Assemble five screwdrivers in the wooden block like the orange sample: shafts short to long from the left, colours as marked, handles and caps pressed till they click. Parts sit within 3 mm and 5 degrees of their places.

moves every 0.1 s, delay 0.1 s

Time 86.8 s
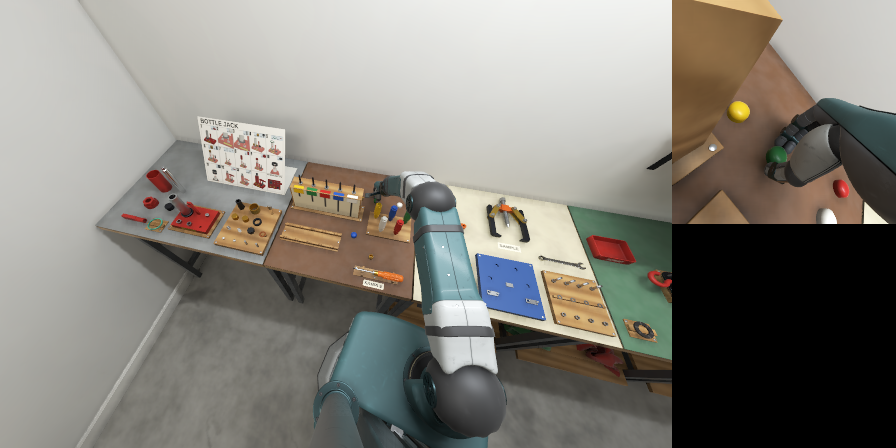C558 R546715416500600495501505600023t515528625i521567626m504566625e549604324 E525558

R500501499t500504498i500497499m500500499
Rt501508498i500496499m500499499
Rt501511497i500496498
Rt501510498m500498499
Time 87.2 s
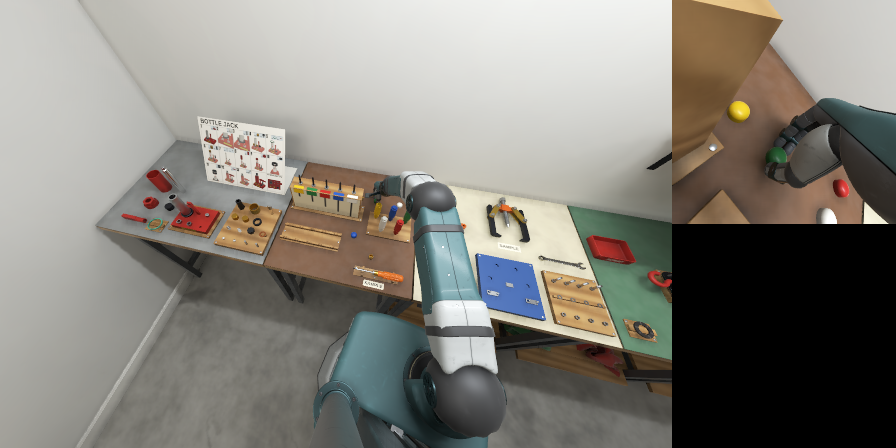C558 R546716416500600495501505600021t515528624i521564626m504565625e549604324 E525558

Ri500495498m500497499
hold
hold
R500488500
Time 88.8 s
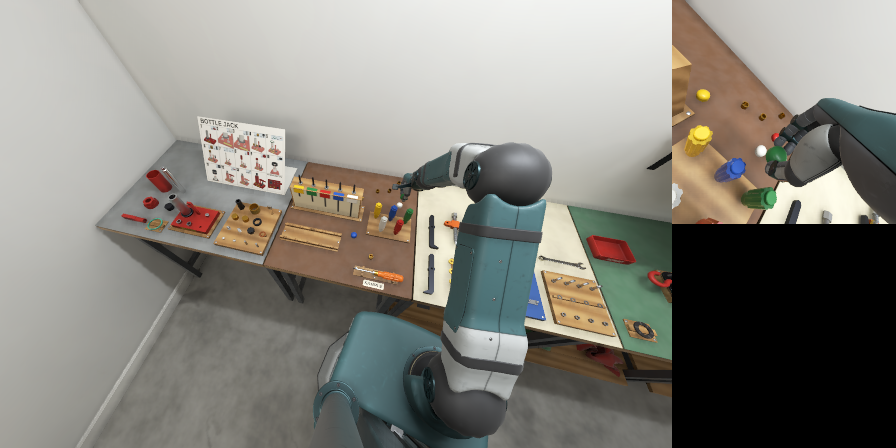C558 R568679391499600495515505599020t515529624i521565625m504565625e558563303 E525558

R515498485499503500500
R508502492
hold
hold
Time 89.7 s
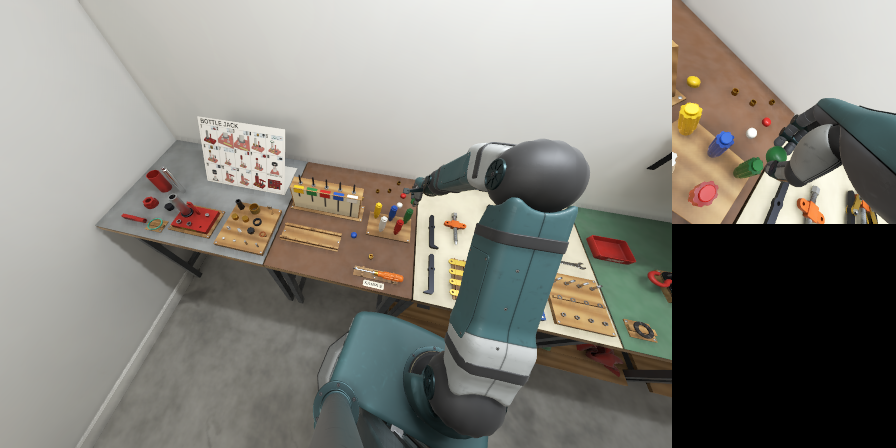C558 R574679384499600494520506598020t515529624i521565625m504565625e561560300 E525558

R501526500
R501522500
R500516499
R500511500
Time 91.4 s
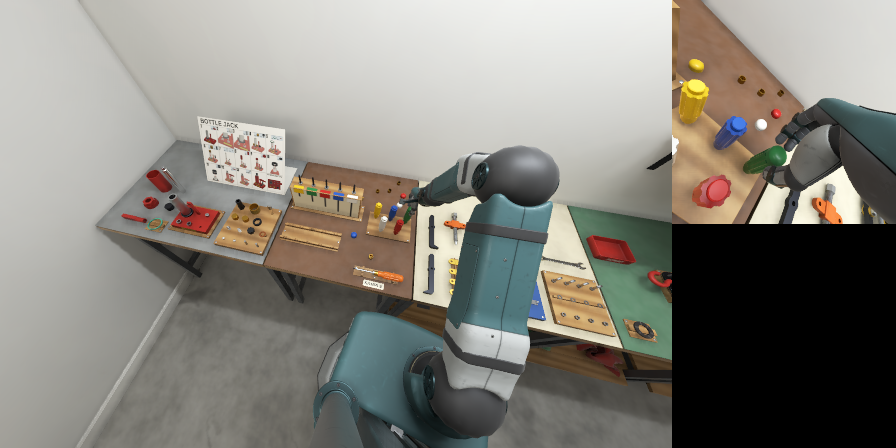C558 R575690384499600495520505598034t515522624i522571625m504571625e562566305 E525558

hold
R500487500
R503474498500501500500
R514469489501504500500
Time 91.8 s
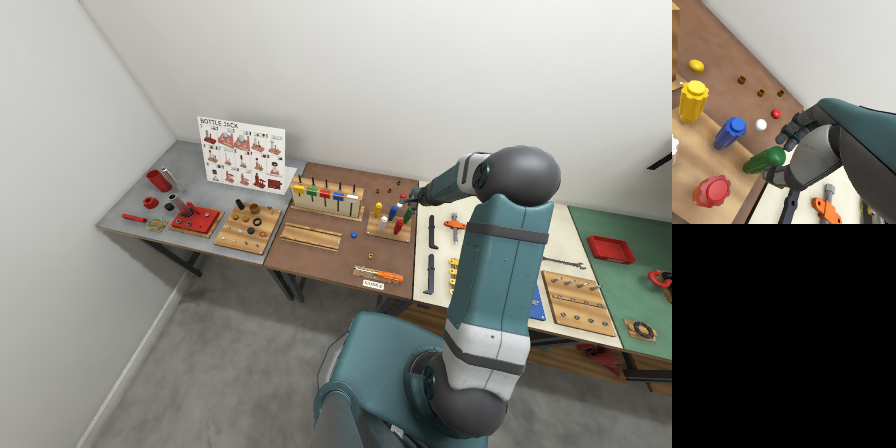C558 R575688384499600495520506598034t515522624i522571625m504571625e562565304 E525558

R526470479501506500500
R534473474500508500500
R538477471500509500500
R539481471501509499500
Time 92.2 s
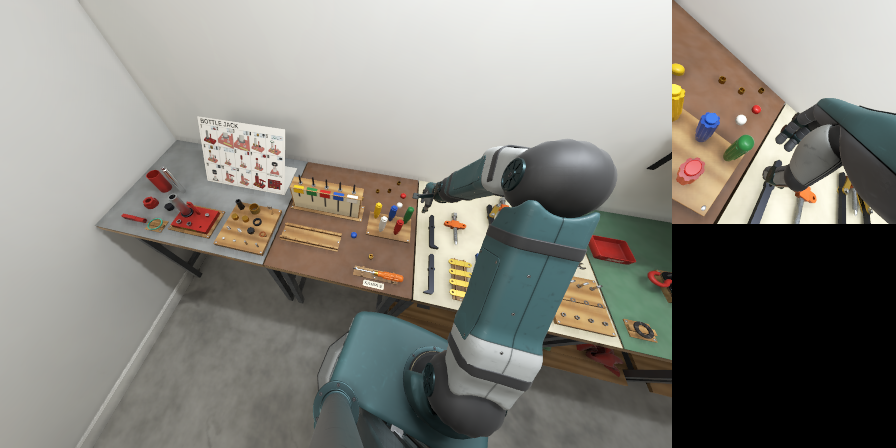C558 R586674375498600496530504595034t515522624i522571625m504571625e566553291 E525558

R540482470501509499500
R540482470500510500500
R541482469500510500500
R541483469501510499500
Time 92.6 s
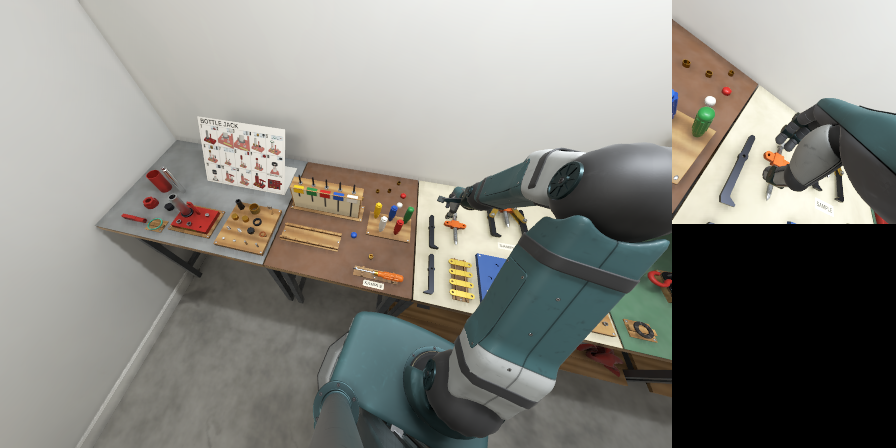C558 R601667363498600498542503591034t515522624i522571625m504571625e568548283 E525558

R541483469501510499500
R541484469500511499500
R541485469500511500500
R540487469500511499500
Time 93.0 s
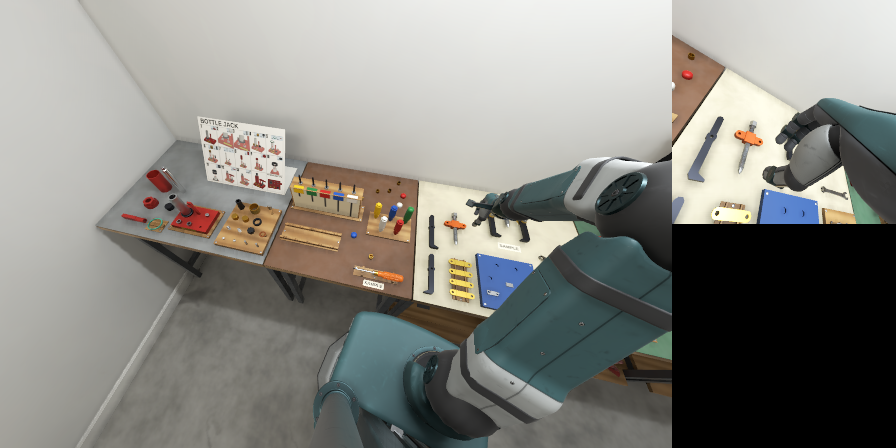C558 R620659349499600499558501582034t515522624i522571625m504571625e572543271 E525558

R538490471500510499500
R530497477500508499500
R521503484500505499500
R511504491
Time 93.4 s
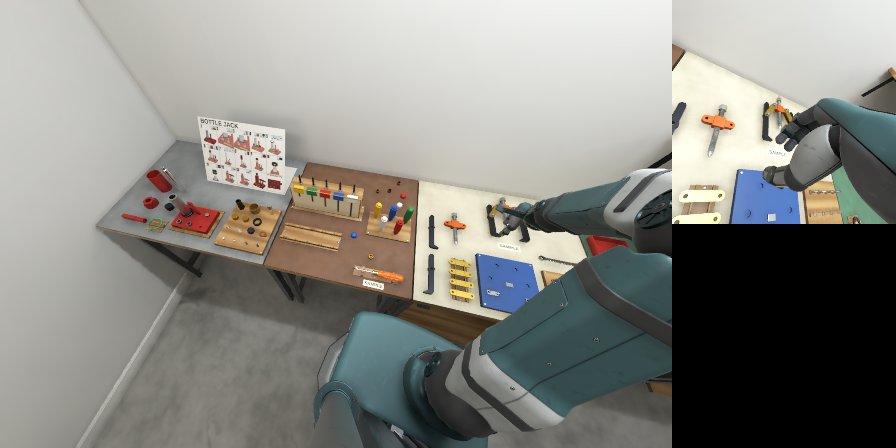C558 R633655339499600500567500574034t515522624i522571625m504571625e574542267 E525558

hold
R502500499
hold
hold
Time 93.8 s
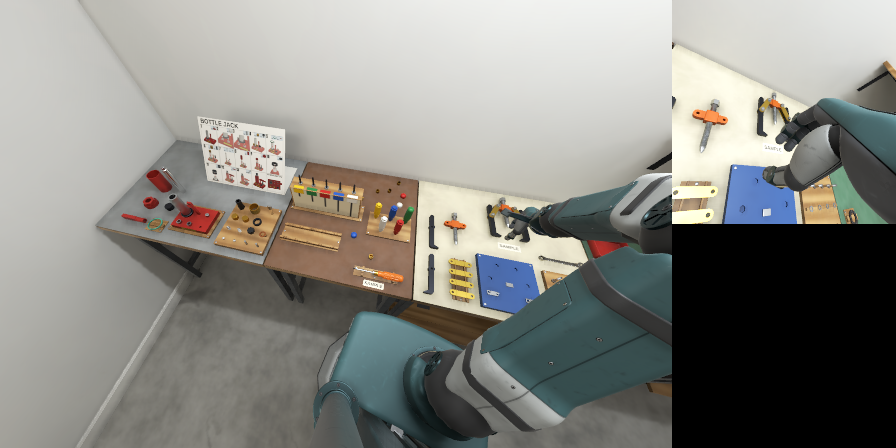C558 R636656337500600500569500573034t515522624i522571625m504571625e575542267 E525558

B499500504
B498500512
B497500521
R499500500 B495500529
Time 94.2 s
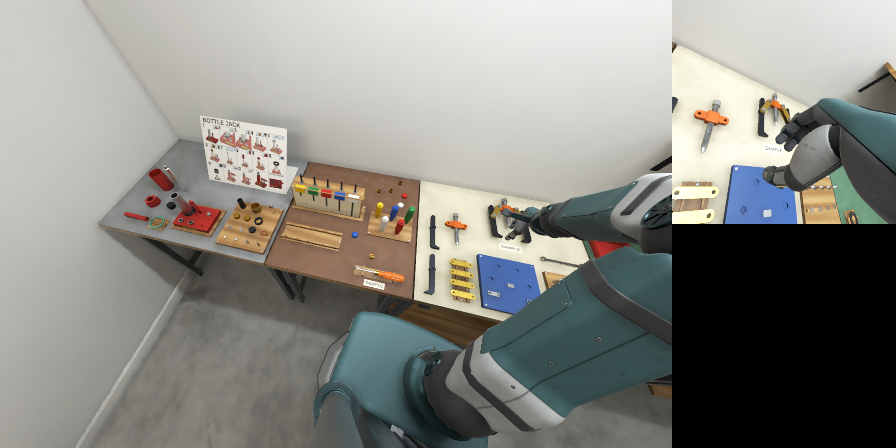C558 R636656336500600500569500573034t515522624i522571625m504571625e575543267 E525558

B493500537
R499500500 B492500544
B491500551
B490499557
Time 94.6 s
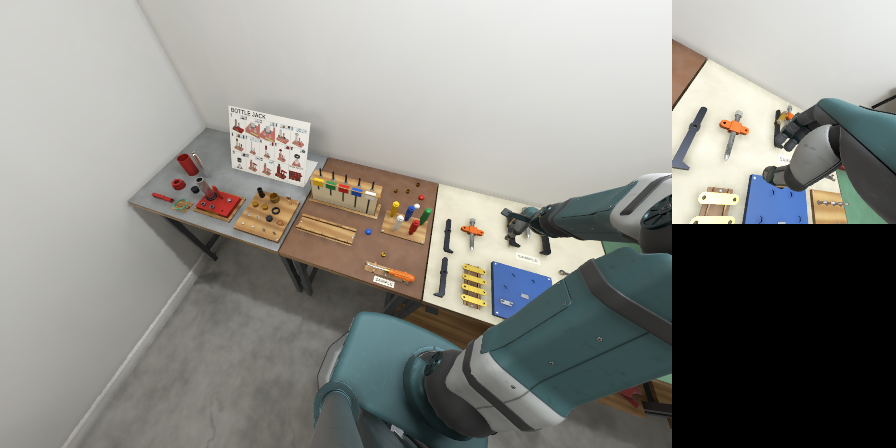C558 R635656337500600500569500573034t515522624i522571625m504571625e575543267 E525558

B489499563
R499499500 B489499568
B488499572
B487499576
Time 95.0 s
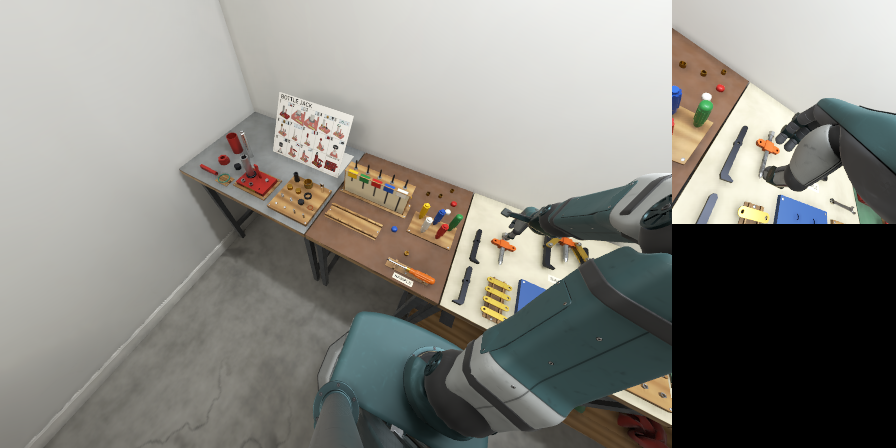C558 R635656337500600500569500573034t515522624i522571625m504571625e575542267 E525558

B486499578
B486499580
B486499581
B486499581
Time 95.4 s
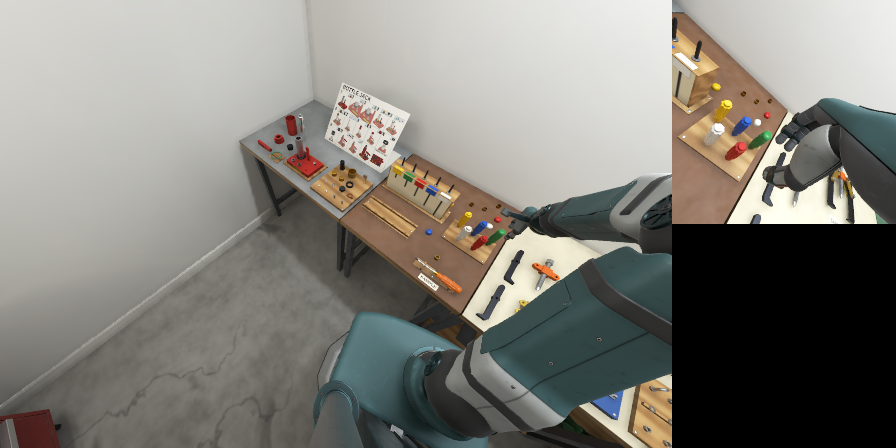C558 R635656337500600500569500573034t515522624i522571625m504571625e575542267 E525558

B486499580
B486499579
B487499576
B487499572
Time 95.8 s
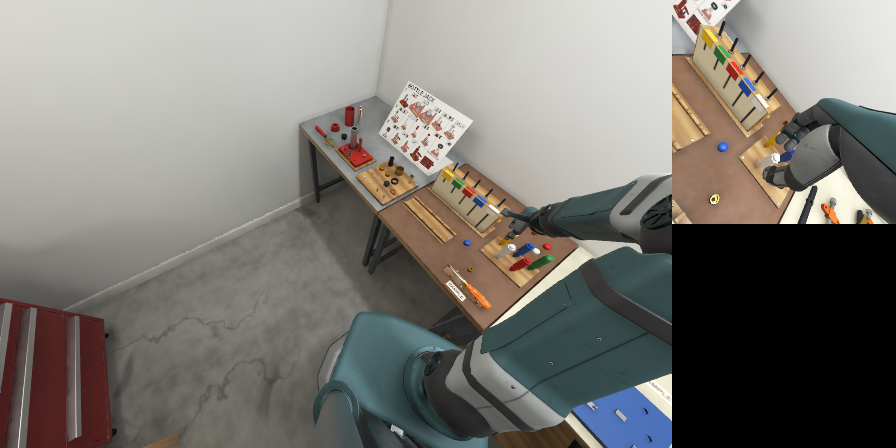C558 R635656337500600500569500573034t515522624i522571625m504571625e575542267 E525558

B488499568
B489499563
B490499558
B491499551
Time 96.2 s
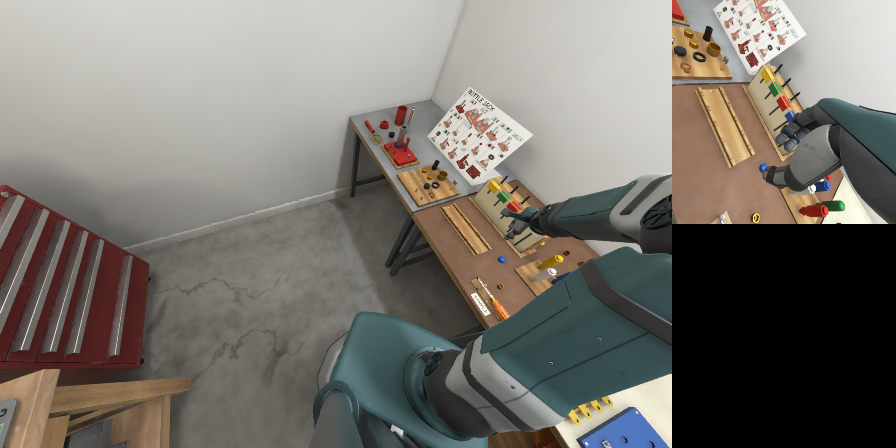C558 R635656337500600500569500573034t515522624i522571625m504571625e575542267 E525558

B492499545
R500500500 B493499537
B495499530
R501500500 B497500521
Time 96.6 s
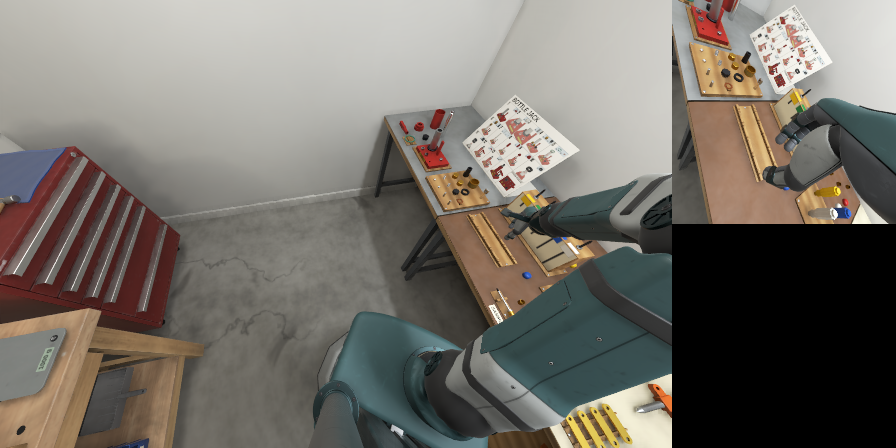C558 R635656337500600500569500573034t515522624i522571625m504571625e575542267 E525558

B498500513
R501501500 B500500506
R500500499 B507500502
B519500500
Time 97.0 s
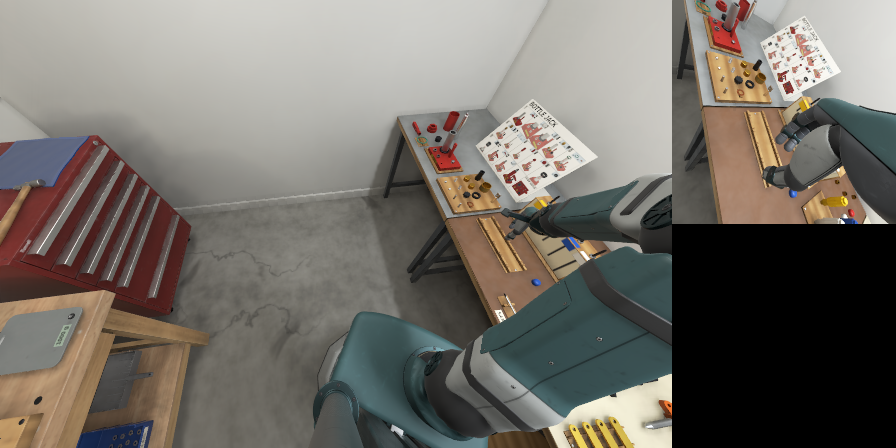C558 R636656337500600500569500573034t515522624i522571625m504571625e575543267 E525558

R501501502 B532500501
B543500502
B552500502
B558500502
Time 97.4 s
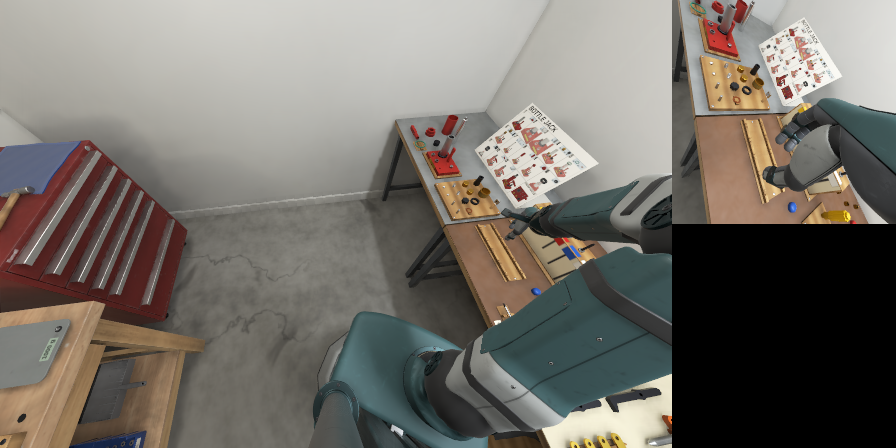C558 R636656337500600500569500573034t515522624i522571625m504571625e575542267 E525558

B561500502
B561500502
B559500501
B552500501
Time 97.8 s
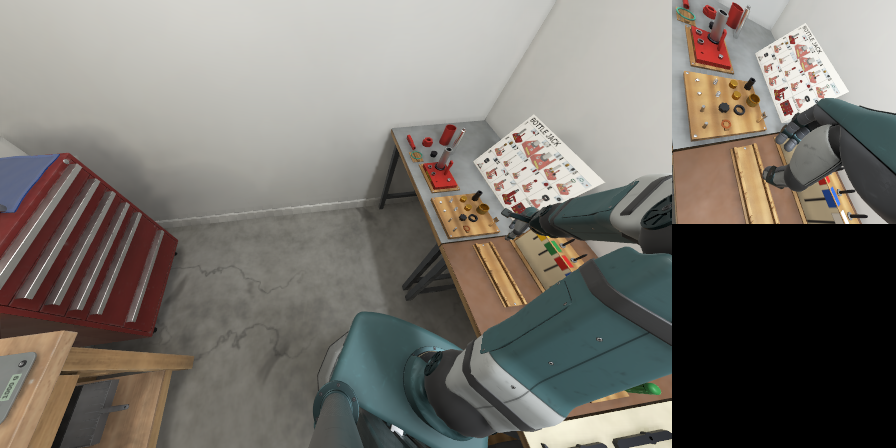C558 R636656336500600500569500573034t515522624i522571625m504571625e575542267 E525558

B543500501
B531500501
B519500500
B507500498
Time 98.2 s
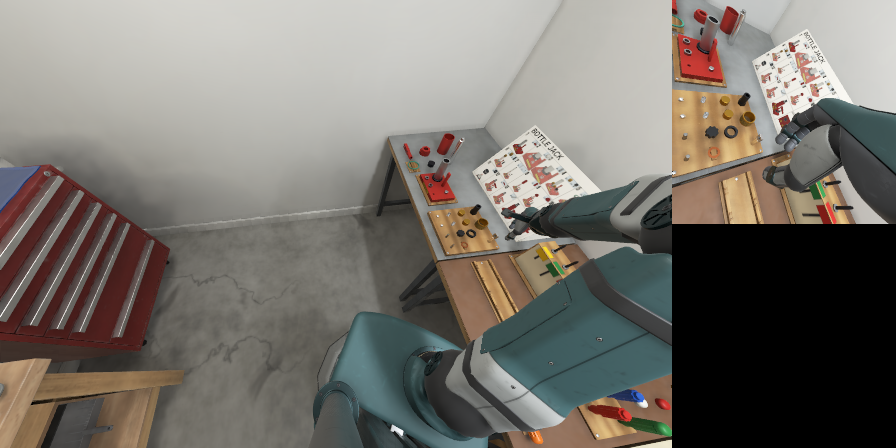C558 R635657336500600500569500573034t515522624i522571625m504571625e575542267 E525558

B503500488
B506500472
R501501500 B511499455
B515499444
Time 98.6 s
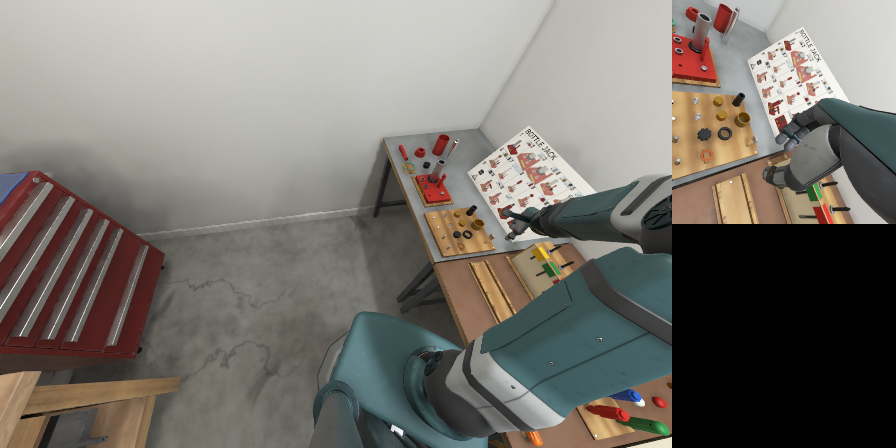C558 R636656337500600500569500573034t515522624i522571625m504571625e576542268 E525558

R502500500500501500500 B517499437
B518499434
B517499434
R500500500500500500500 B516499439
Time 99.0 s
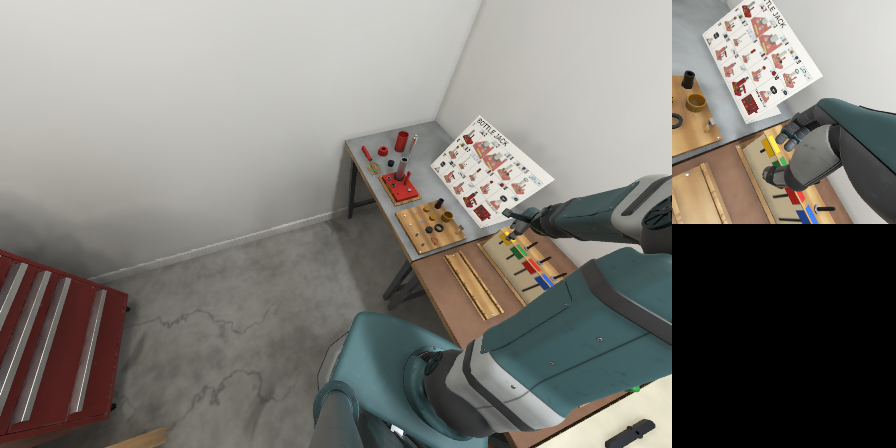C558 R636656336500600500569500572034t515522624i522571625m504571625e575542267 E525558

B514499447
B511499459
R500500500 B507500475
R499500500
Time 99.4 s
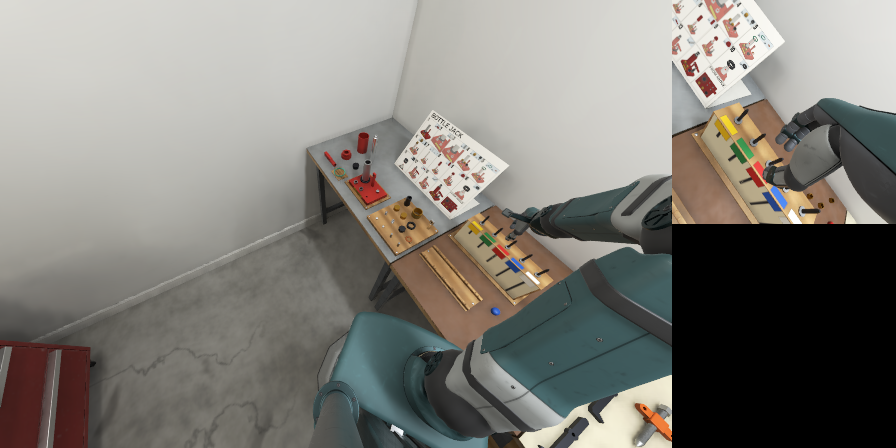C558 R636656336500600500569500572034t515522624i522571625m504571625e575542267 E525558

R498500500
hold
hold
hold
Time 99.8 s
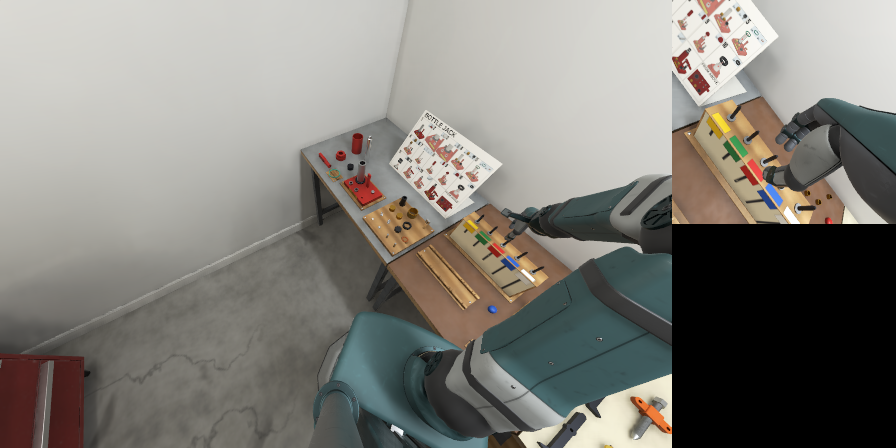C558 R636656337500600500569500572034t515522624i522571625m504571625e575542267 E525558

hold
hold
E492499
E471497
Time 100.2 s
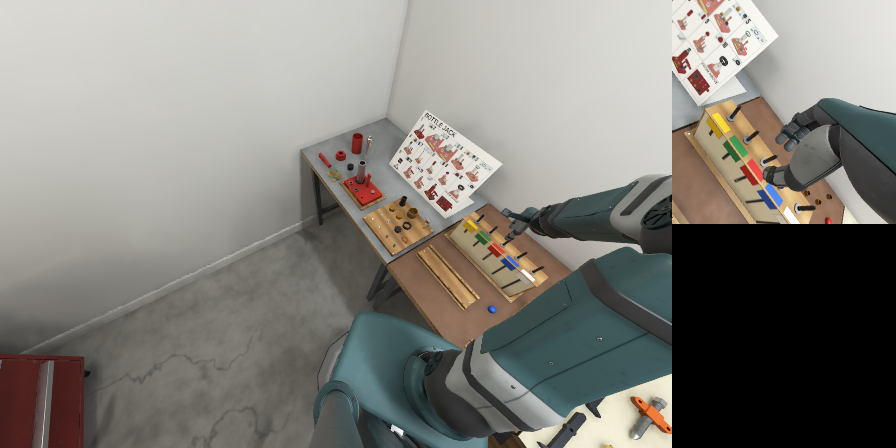C558 R635656337500600500569500572034t515522624i522571625m504571625e575542267 E524558

E440495
E407493
E379491
E360489
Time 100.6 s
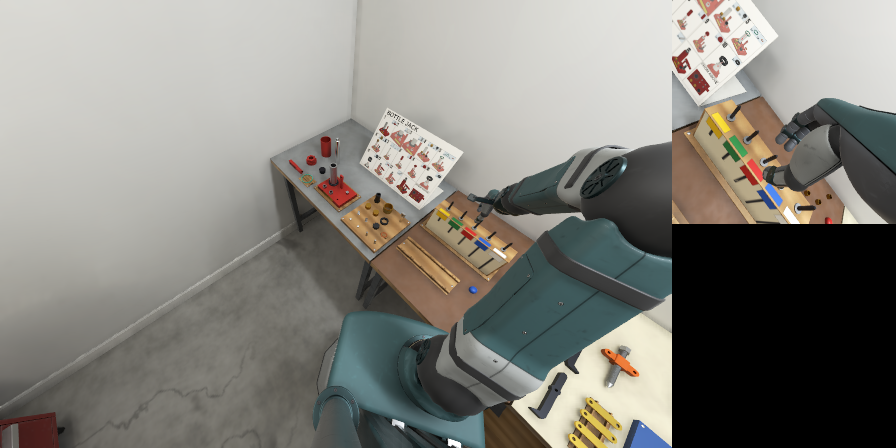C557 R601657370500600500547500588034t515522624i522571625m504571625e562543287 E509556

E352488
E356489
E371490
E395492
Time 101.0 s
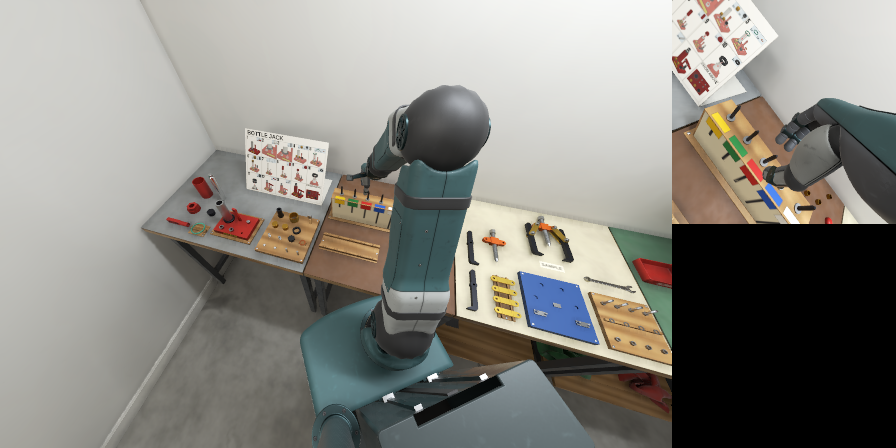C554 R512658404500600500493500600034t515522624i522571625m504571625e522544312 E477554

E428494
hold
hold
hold
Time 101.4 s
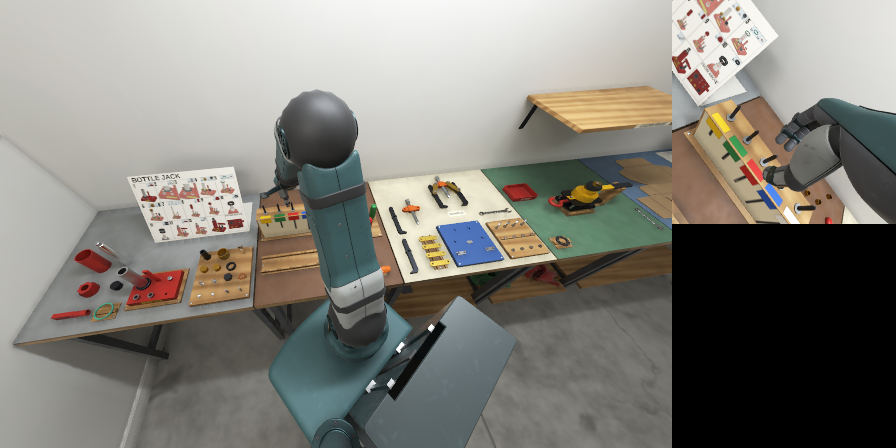C552 R447658397500600500457500590034t515522624i522571625m504571625e490544315 E455552

hold
hold
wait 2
R513501495500502500500t500505500i500496500m500496500
R526503490500504500500
